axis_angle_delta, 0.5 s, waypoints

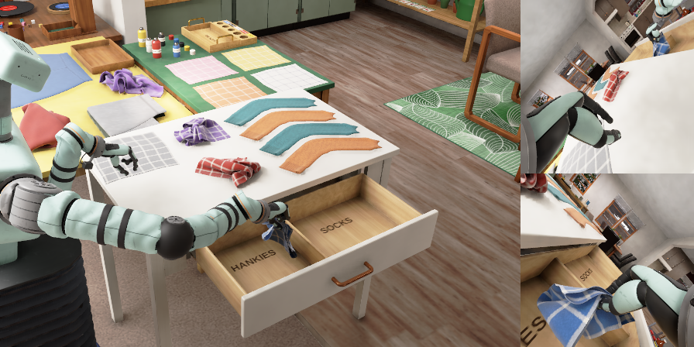R 730 -278 838, 34 2 -94, 94 6 34, 0, tips 12 33 105, 14 45 106, 6 38 53. L 418 85 922, 30 -2 -95, -95 7 -30, 6, tips 13 -26 104, 13 -53 105, 6 -36 63. Base. Camera -6 -1325 1853, 44 71 -55, 85 -52 2

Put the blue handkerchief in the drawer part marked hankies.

right position: 0.2 -3.4 -2.3; rotation: -0.18 -0.02 -0.98 2.3; thumb: 0.2 1.9 -0.8; index: 0.4 -2.1 -0.9; middle: 0.0 0.0 0.0
left position: -0.1 0.1 0.3; rotation: -0.52 -0.85 -0.07 0.6; gripper: 0.7; thumb: 0.0 0.0 0.0; index: -0.1 0.0 -0.1; middle: 0.0 0.0 -0.1
base: 0.0 0.0 0.0
